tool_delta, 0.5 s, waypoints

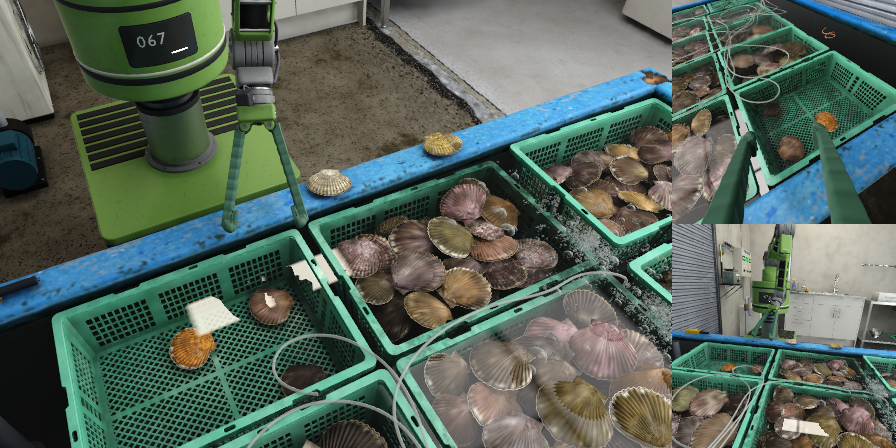R -137 737 694, 6 76 -65, -100 1 -9, 111. Camera 1222, 0 73 68, 100 0 0

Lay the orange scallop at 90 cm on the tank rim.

R541615621457496551500
